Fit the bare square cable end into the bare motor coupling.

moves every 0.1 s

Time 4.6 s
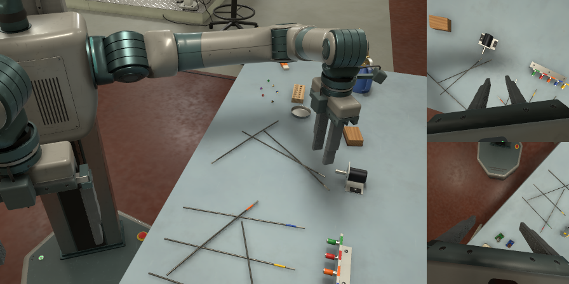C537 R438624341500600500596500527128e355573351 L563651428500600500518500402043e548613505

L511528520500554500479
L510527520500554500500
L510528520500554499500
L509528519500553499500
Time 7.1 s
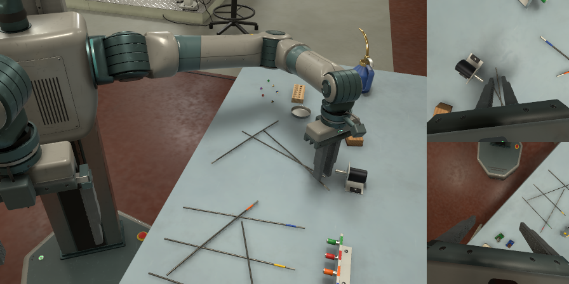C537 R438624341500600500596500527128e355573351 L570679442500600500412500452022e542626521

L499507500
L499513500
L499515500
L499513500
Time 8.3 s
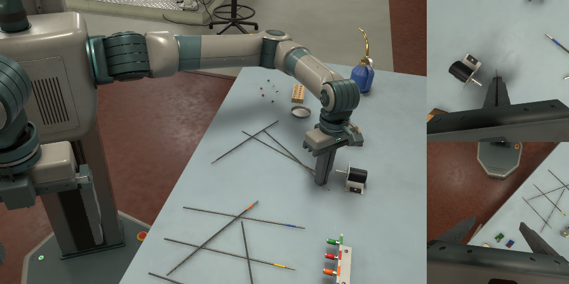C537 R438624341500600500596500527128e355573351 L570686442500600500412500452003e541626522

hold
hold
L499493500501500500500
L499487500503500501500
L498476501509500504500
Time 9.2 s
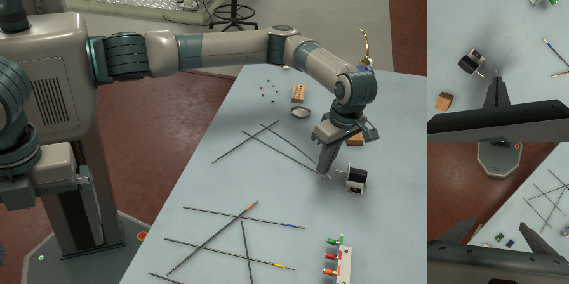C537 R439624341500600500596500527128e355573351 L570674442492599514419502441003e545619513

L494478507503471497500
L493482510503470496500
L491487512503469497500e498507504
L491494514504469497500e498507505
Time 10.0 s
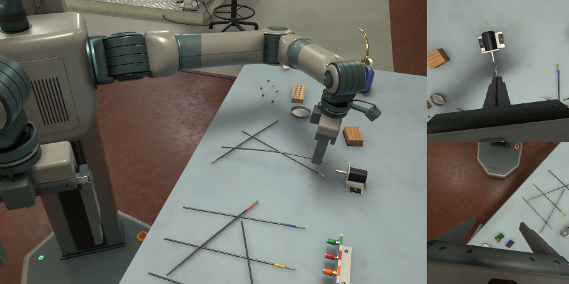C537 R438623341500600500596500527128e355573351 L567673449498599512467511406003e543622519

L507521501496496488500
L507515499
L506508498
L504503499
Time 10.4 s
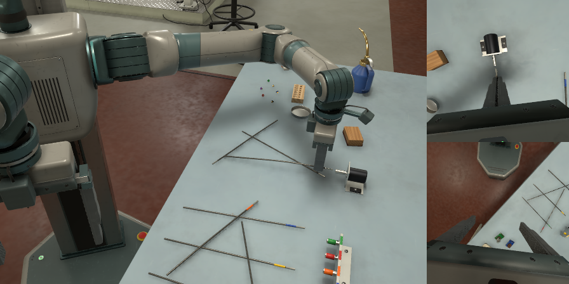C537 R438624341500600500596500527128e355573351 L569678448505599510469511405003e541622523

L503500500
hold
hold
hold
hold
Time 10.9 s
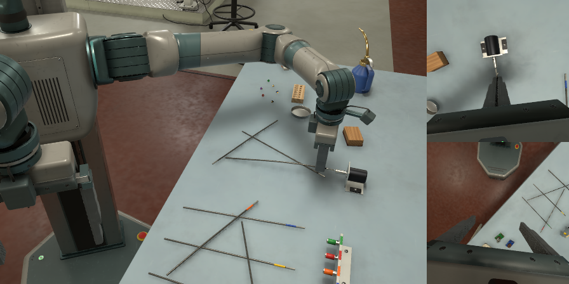C537 R438624341500600500596500527128e355573351 L570679448505599510469511405003e541622523

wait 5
L499500500498500499500
L499501501497500499500
L499500501497500499500
L500499501
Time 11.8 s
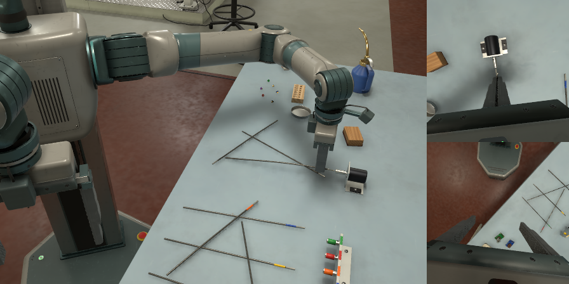C537 R438624341500600500596500527128e355573351 L570679448506600507470509405003e541623524

hold
L500499500
L500499500
L501499500
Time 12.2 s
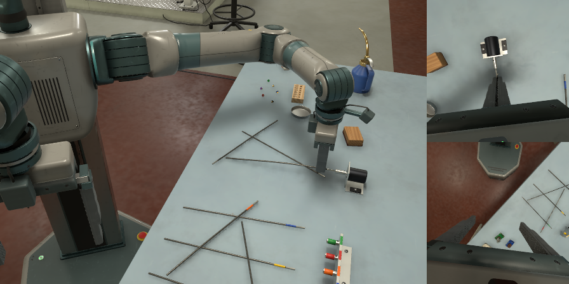C537 R438624341500600500596500527128e355573351 L571679448506600507469509405003e541623524

R499499501 L502499500
L502499499
L502498499
hold
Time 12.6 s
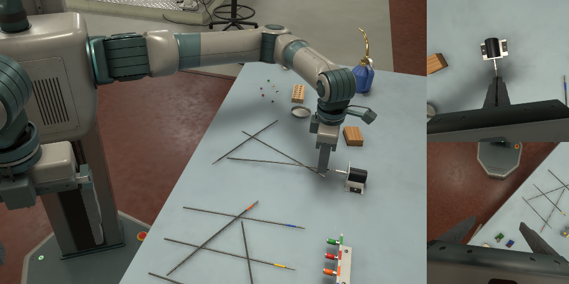C537 R439624341500600500596500527128e356573351 L572679448506600507470509405003e541622524

hold
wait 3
L501498500
L504498499
L506498498
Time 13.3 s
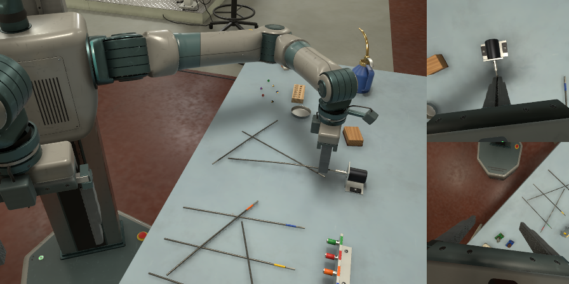C537 R439624341500600500596500527128e356573351 L573679448506600507469509405003e541622523

L506498498
L505498498
L505498498
L504498499
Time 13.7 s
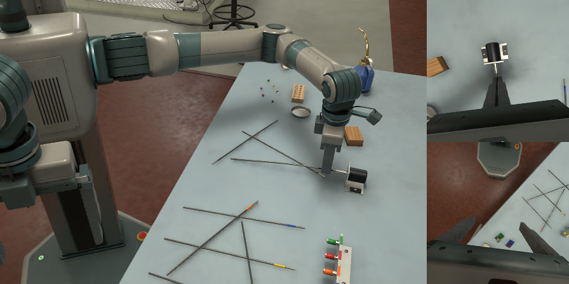C537 R438623341500600500596500527128e356573351 L574679447506600507470509405003e542621522

L503498499
hold
hold
L501498500499500499523
hold
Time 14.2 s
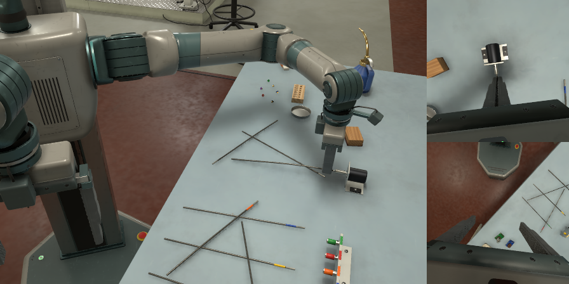C537 R438624341500600500596500527128e356573351 L575679447506600507469509405011e542621522

hold
hold
L498498501
L498493501
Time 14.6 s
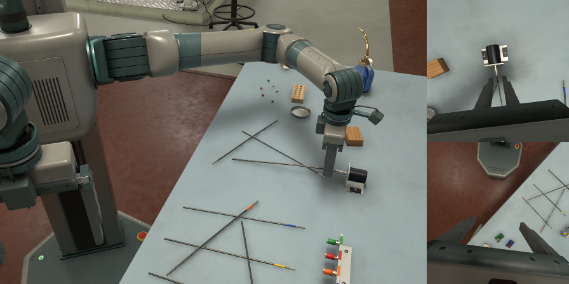C537 R439624341500600500596500527128e356573351 L575679447506600506469508405026e542621522

L497486500
L495470500
L491455500500500500538
L487442502
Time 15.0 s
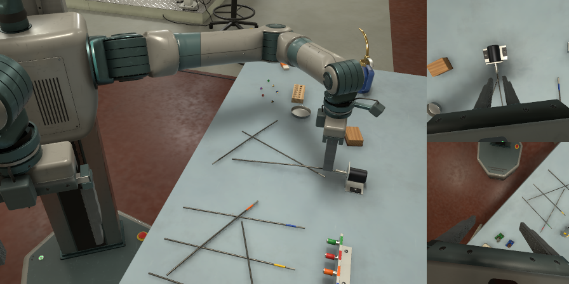C537 R439624341500600500596500527128e356573351 L574672447506600506470508405041e542621521

L484438503
L484446504e504486493
L486457504e503486495
Re503502500 L488467505e502482497
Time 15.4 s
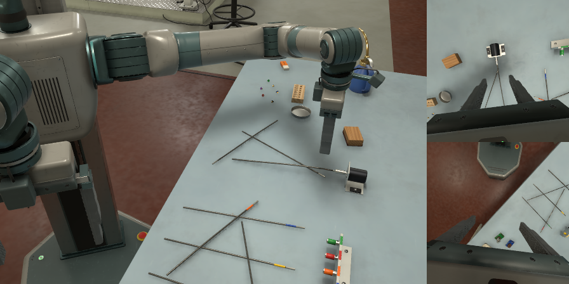C537 R439623341500600500596500527128e355573351 L570654447507600506470508405064e543617520

L490473504e502483499
L492480503e501485500
Re503500501 L494486501e501488499
hold
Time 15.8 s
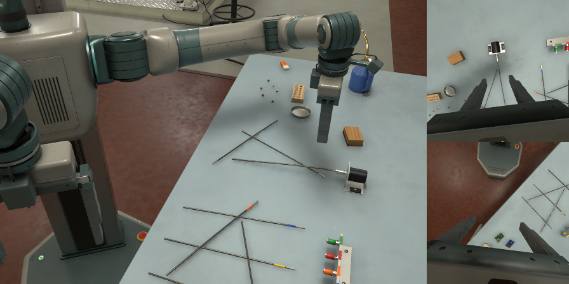C537 R439623341500600500596500527128e356573351 L567648448507600506470508405064e543613520

hold
L498498501
hold
hold
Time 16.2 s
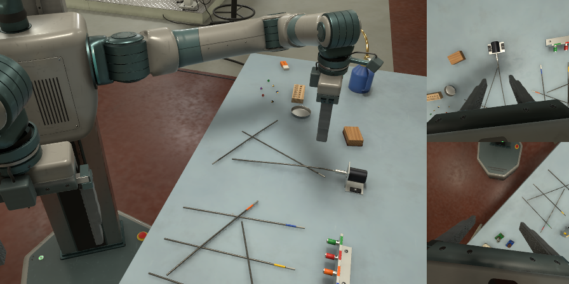C537 R439624341500600500596500527128e356573351 L567647448506600507469508405064e543612520

hold
hold
hold
hold
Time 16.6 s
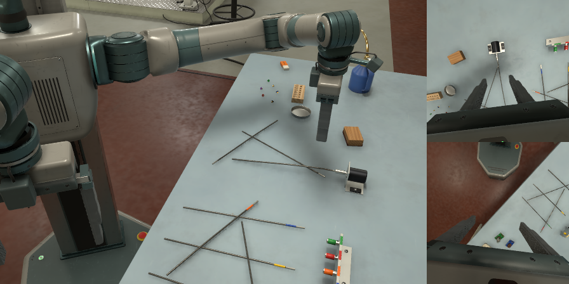C537 R439624341500600500596500527128e356573351 L567647448506600507470508405064e543612520

hold
hold
hold
hold
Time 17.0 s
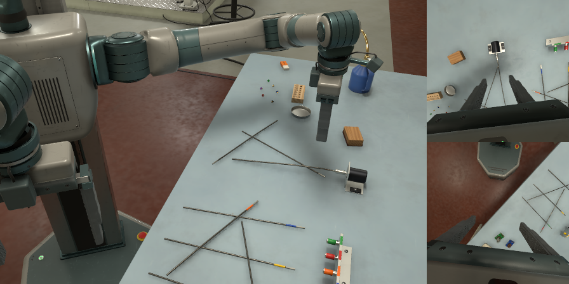C537 R439624341500600500596500527128e356573351 L567647448506600507470508405064e543612520

done
